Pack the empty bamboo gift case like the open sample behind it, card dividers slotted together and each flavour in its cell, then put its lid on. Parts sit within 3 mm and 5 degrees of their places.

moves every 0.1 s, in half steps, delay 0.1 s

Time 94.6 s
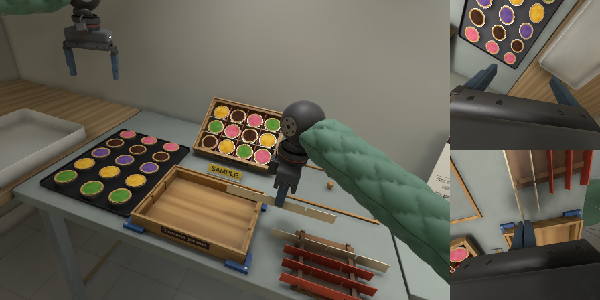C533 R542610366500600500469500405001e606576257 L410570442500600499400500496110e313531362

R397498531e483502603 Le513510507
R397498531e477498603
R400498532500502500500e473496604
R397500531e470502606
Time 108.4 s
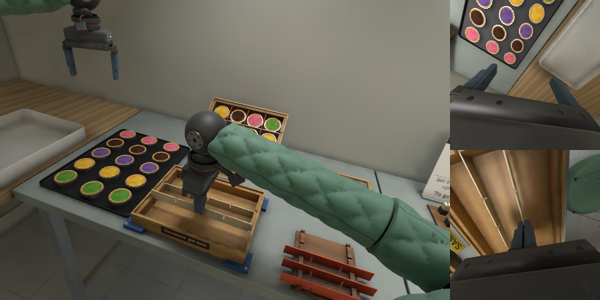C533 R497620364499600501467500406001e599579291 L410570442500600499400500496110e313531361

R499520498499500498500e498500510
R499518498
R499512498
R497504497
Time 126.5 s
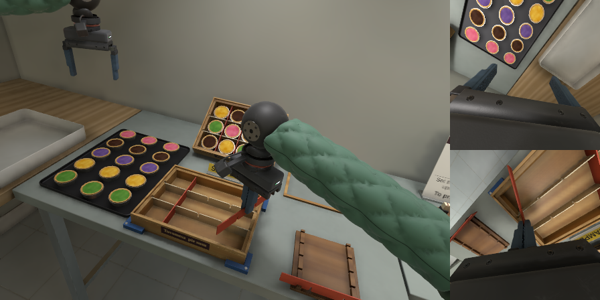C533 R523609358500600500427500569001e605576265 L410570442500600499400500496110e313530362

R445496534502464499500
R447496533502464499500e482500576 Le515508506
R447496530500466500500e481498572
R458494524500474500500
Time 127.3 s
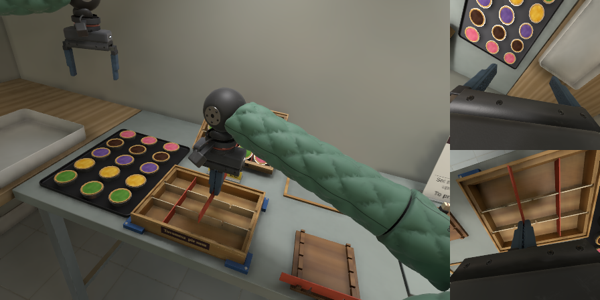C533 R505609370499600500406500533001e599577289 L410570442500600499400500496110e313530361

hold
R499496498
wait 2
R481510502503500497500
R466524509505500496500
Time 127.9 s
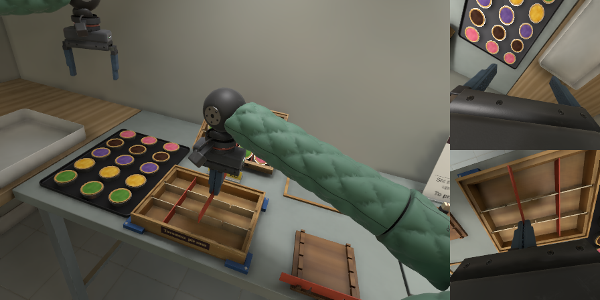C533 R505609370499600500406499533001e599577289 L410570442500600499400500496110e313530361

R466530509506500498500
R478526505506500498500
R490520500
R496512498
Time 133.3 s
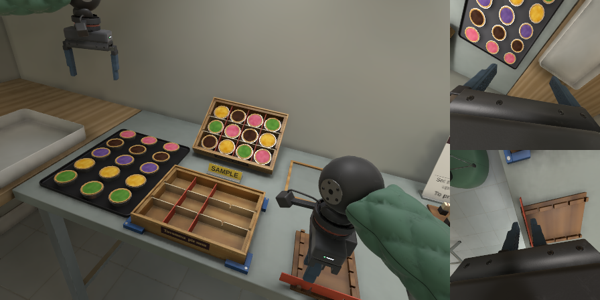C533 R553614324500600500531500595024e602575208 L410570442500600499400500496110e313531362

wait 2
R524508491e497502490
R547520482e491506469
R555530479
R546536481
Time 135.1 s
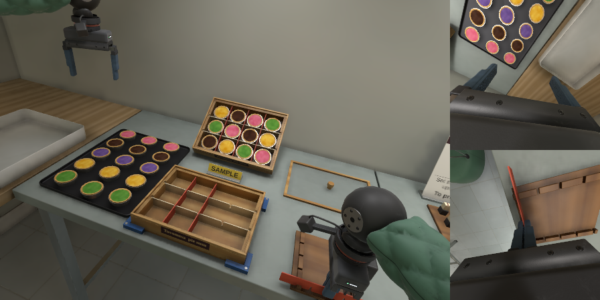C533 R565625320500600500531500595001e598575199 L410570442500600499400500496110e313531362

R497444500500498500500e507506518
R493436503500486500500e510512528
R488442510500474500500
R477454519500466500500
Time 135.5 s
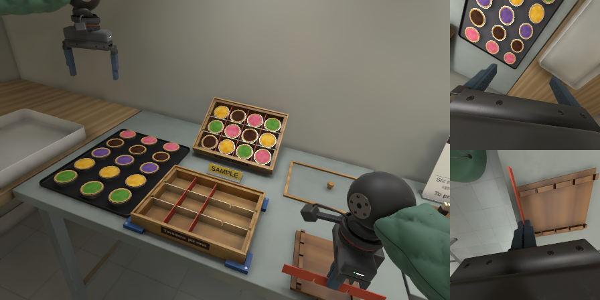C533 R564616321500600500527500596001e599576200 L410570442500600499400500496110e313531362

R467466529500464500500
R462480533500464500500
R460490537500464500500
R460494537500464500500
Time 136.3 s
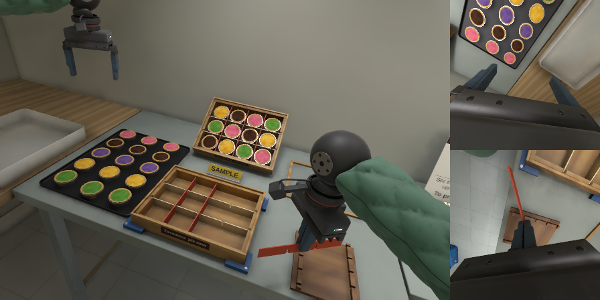C533 R550609335500600500474500597001e605577224 L410570442500600499400500496110e313531362

R459498535500464500500
R459498535503464500500
R460496537503464500500
R460494537500464500500
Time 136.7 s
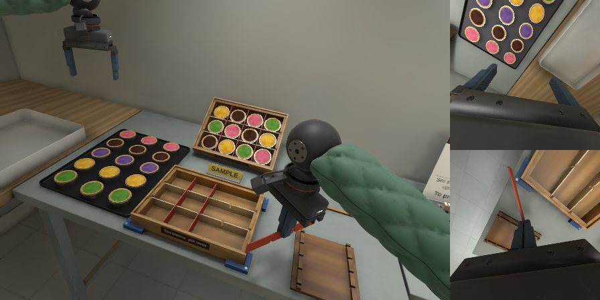C533 R542609343500600500449500586001e606576237 L410570442500600499400500496110e313531361

R460496537500464500500
R459496535500464500500
R459496535500464500500
R459496535500464500500
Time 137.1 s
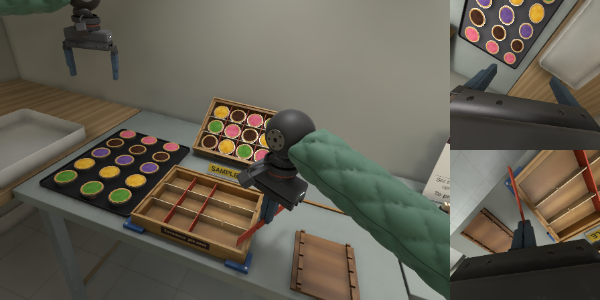C533 R534609351500600500428500569001e607576251 L410570442500600499400500496110e313531361

R459496535500464500500
R460496537501464502500
R462498536501466502500
R468498528502472499500
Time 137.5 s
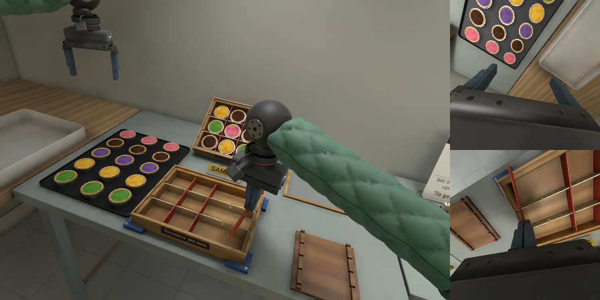C533 R525609360500600500412500547001e605577265 L410570442500600499400500496110e313530361

R477496519502480499500
R488494510500488500500
hold
hold
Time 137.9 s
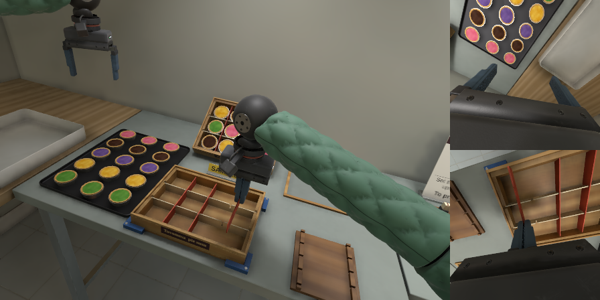C533 R521609364500600500405500533001e604577273 L410570442500600499400500496110e313530361

hold
hold
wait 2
R480512503504500499500
R465526508506500498500
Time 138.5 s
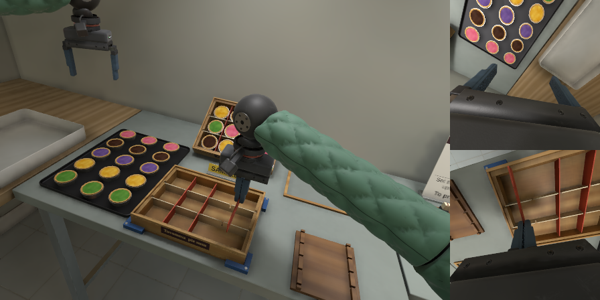C533 R520609365500600500405500532001e604577273 L410570442500600499400500496110e313530361

R467532506506500498500e493504526
R478528505506500498500e494502515
R490518500e498504510
R496514498e498506507
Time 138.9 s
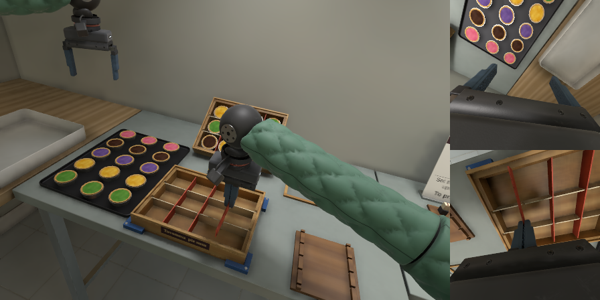C533 R515615366501600504405500532001e603578277 L410570442500600499400500496110e313530361

R496508495e499504506
R496504495498500501500e499502508
R497504497496500501500e499504511
R499508498494500502500e498506514
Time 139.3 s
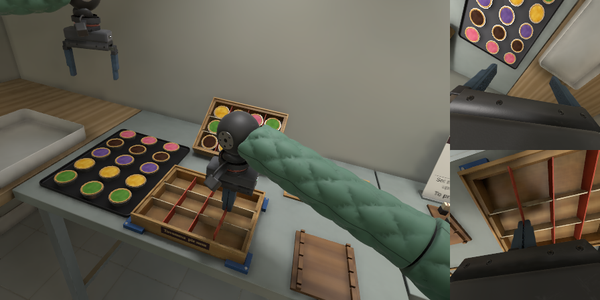C533 R514618366501600504405500532001e603578277 L410570442500600499400500496110e313530361

R499516498e499506511
R499520498497500500500e498506510
R499520498e500504510
R499518498
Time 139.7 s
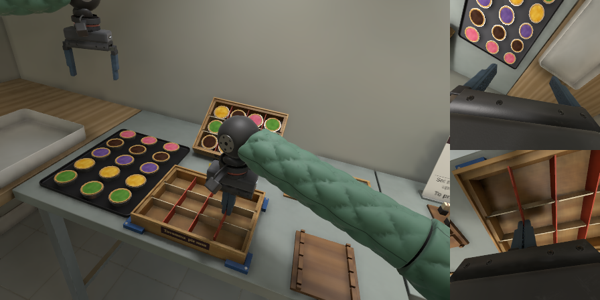C533 R514622366500600500405500532001e603579277 L410570442500600499400500496110e313530361

R499512498
R499504498
R499500498
hold
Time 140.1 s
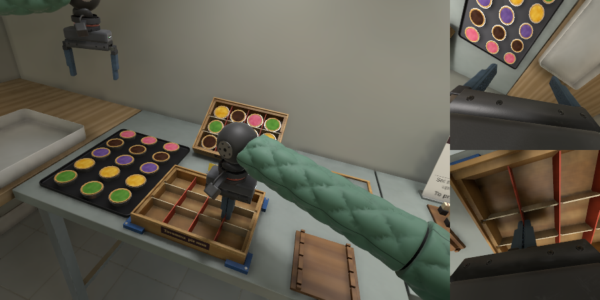C533 R514625366500600500405500532001e603579277 L410570442500600499400500496110e313530361

hold
R499496498500500500513
hold
hold
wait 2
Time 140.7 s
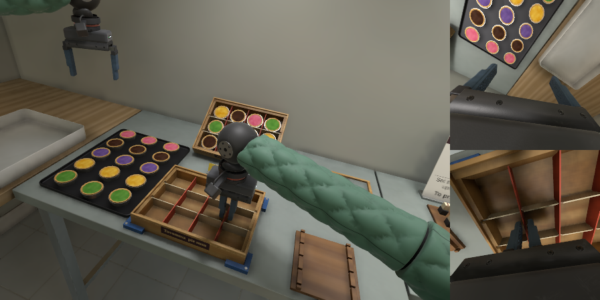C533 R514625366500600500405500532014e603579277 L410570442500600499400500496110e313530361

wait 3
R499468498 L510510477500496500460
R503436495 L521526455500492500460
R518414488 L530538435502490499460
R541410480 L536544423502488499466e495514504
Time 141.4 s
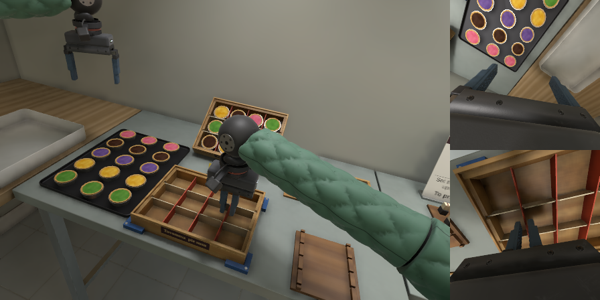C533 R515619366500600500405500532014e603578277 L412573438500600499400499493098e312531361

R567432469 L539546420500488500500e501512504
R588456460 L542548418500486500500e505512506
R597472455 L542550418499486498500e509514508
R602478454 L539552418499486498500
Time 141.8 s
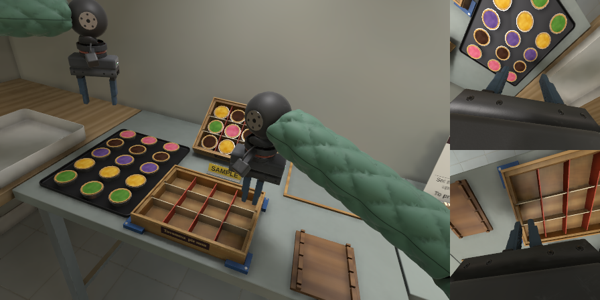C533 R528605360500600500405500532014e605576264 L421583421500600500401500484064e309532361

R600482456 L537550419499488498500
R599480457 L539548420500488500500
R600480456 L540550419500486500500e526510513
R599480454e496506424 L541552416499486498500e530508512
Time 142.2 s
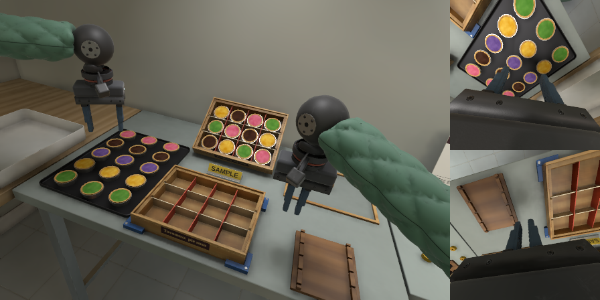C533 R550601351500600500405500532014e607576242 L430595404500600500403500474064e310534362

R590482459e495510440 L541550416499486498500
R577484464 L540550419500486500500
R558488474 L537552424500488500500
R541490480 L532554434499490498500
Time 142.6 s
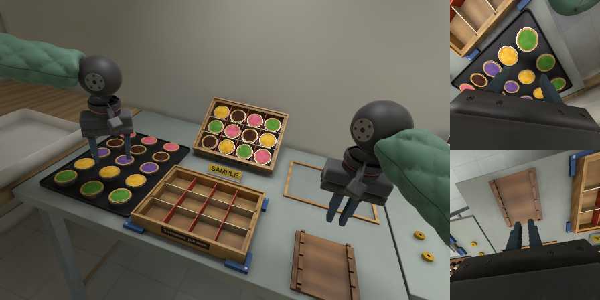C533 R570598342500600500405500532014e605577226 L439606387500600501407500464064e315534364

R520492489 L523550448499490498500
L514544466500492500500e528518513
L509538480500494500500e524516511
L502526490e515516509
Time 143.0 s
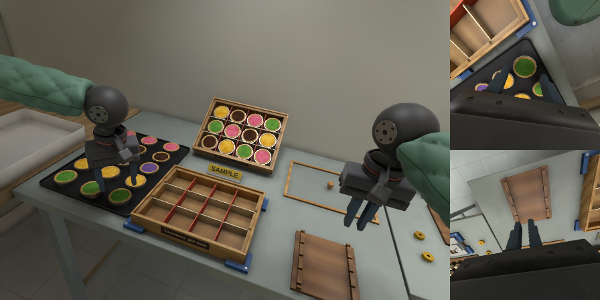C533 R576597340500600500405500532014e605577222 L444618376500600500410500457064e321538366

L499512496
hold
hold
hold
hold
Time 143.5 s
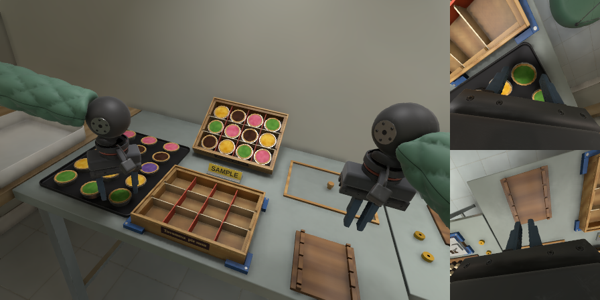C533 R576597340500600500405500532014e605577222 L445622375500600500410500456064e322539367

L497496500
L496494498
hold
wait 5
L500508500
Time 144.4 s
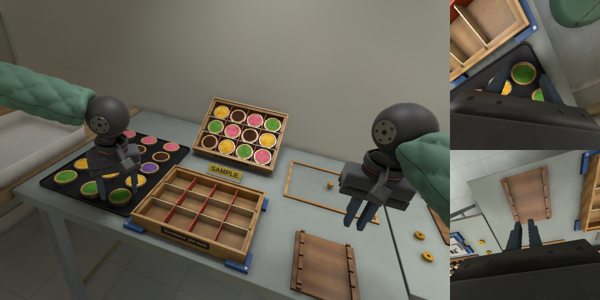C533 R576597340500600500405500532014e605577222 L445621375500600500410500456064e321539367

L500518500
L500518500
L499510498
hold
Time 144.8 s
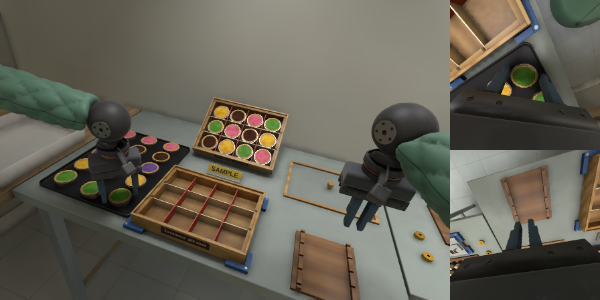C533 R576597340500600500405500532014e605577222 L445624375500600500410500456064e322541368

hold
L497498500500500500497
L497498500500500500496
hold
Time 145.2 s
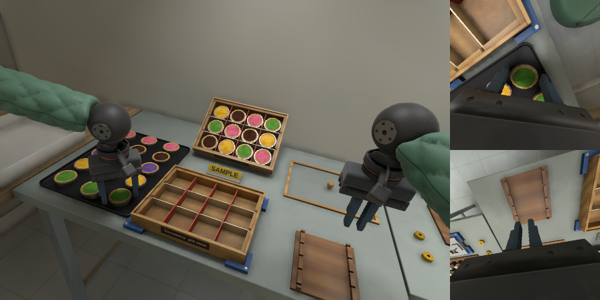C533 R576597340500600500405500532014e605577222 L445625375500600500410500456064e322541368

hold
L499496498500500500497
hold
L499496498500500500497
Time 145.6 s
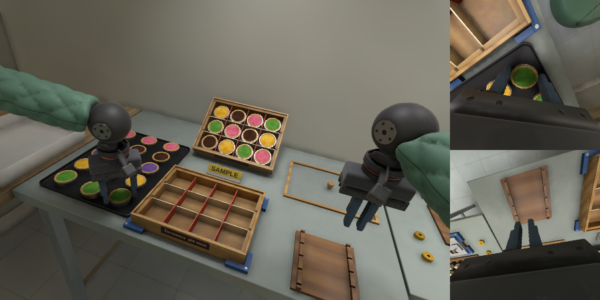C533 R576597340500600500405500532014e605577222 L445625375500600500410500456057e322541368

L497498497
hold
L499498498500500500496
L499498498500500500509
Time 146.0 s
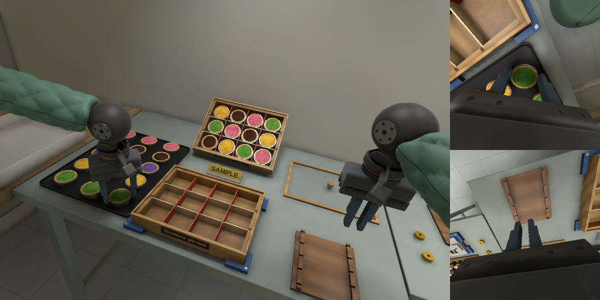C533 R576597340500600500405500532014e605577222 L445625375500600500410500456056e322541368

hold
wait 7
L497498497
hold
hold
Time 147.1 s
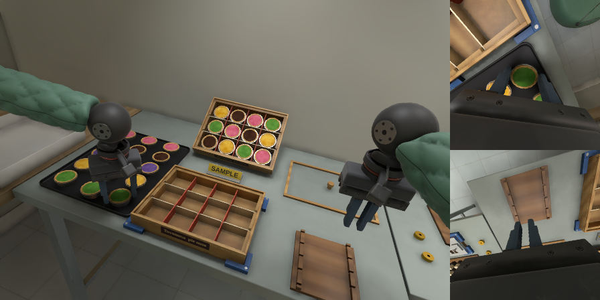C533 R576597340500600500405500532014e605577222 L445625375500600500410500456056e322541368

hold
L499472498
L503446497
L523426500e527470496
L550422501e553466499
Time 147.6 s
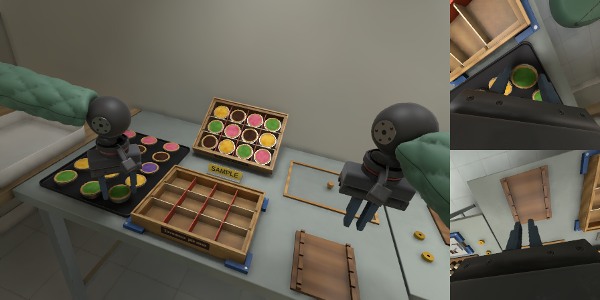C533 R576597340500600500405500532014e605577222 L445620375500600500410499456056e322539367

L579448503e583482508
L603476507500500497500e607500515
L607500509e612514515
L596510508e604518512
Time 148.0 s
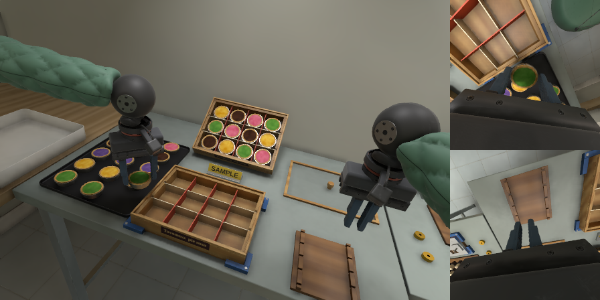C533 R576597340500600500405500532014e605577222 L462609376500600499410500456056e337534368

L568528505
L536542500
L512542498
L502532499
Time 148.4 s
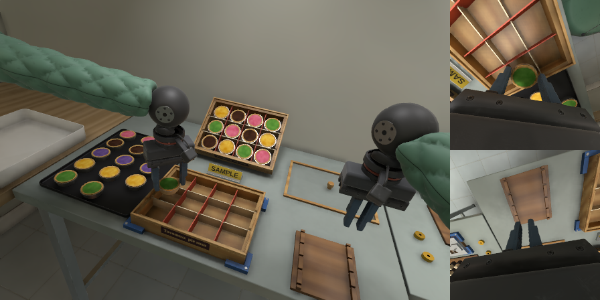C533 R576597340500600500405500532014e605577223 L477615378500600500410500456056e352538369

L499514498
hold
hold
hold
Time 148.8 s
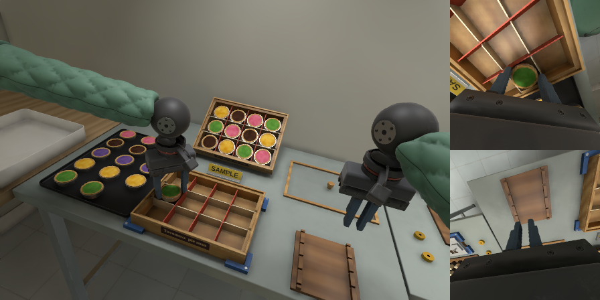C533 R576597340500600500405500532014e605577222 L477620378501600500410501456056e353540370

hold
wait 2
L497504500501502502500
L496510498
hold
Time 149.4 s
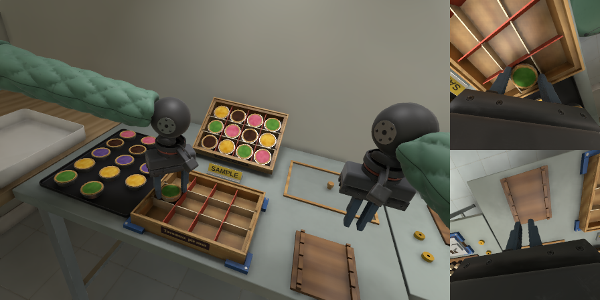C533 R576597340500600500405500532014e605577222 L477620378500600500410500456056e353541370

hold
hold
hold
L497498500500500500510
L497498500500500500504
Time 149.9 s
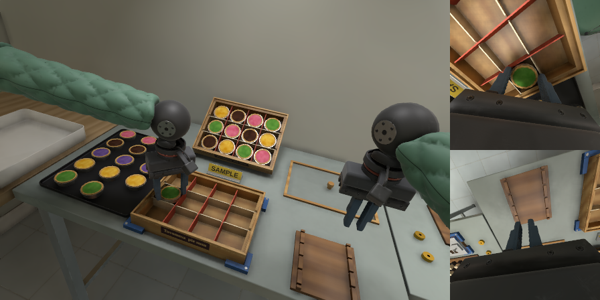C533 R576597340500600500405500532014e605577222 L477622378500600500410500457056e353541371

hold
hold
hold
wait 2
L490474503
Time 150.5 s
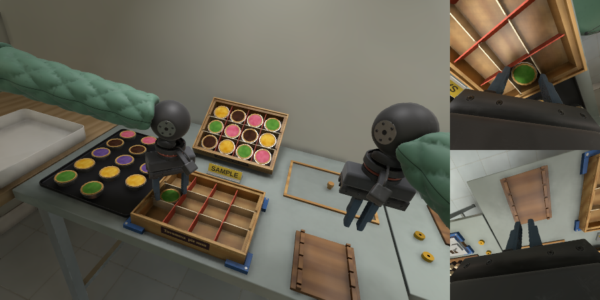C533 R576597340500600500405500532014e605577222 L477622378500600500410500457060e353541371

L476454509
L445456524e458484495
L419476537500500500504e435492496
L409494543
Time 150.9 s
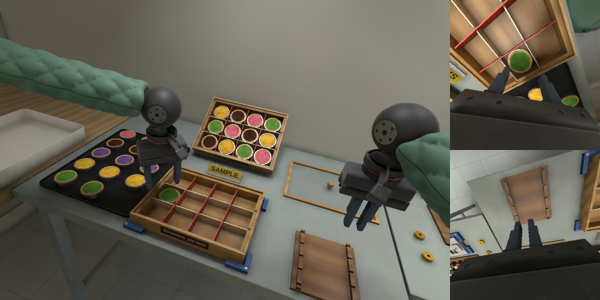C533 R576597340500600500405500532014e605577223 L469615382500600500410500457060e347538370

L414508540
L433520531500498500500
L451528522
L475528510500500500500
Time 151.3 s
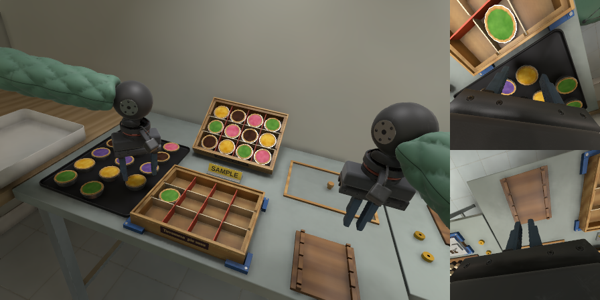C533 R576597340500600500405500532014e605577222 L453618390500600500410500456064e331540369

L488522502
L496512498
Le512502503
hold
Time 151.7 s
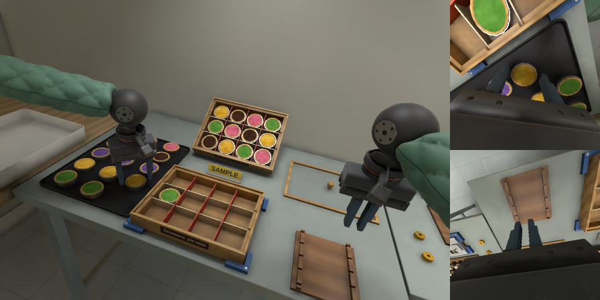C533 R576597340500600500405500532014e605577222 L451623391500600500410500456064e328543369

hold
hold
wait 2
L499502498
L497508500
